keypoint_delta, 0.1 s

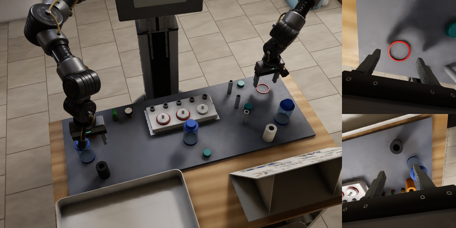R -292 1012 623, 0 100 0, -96 0 -26, 63. L 385 1140 1005, 0 100 0, -96 0 -26, 80. Base. Camera 1200, -2 81 59, 100 3 0

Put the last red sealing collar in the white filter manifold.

R500500500500500500500500500 L500506499499499501499499501 B500500500
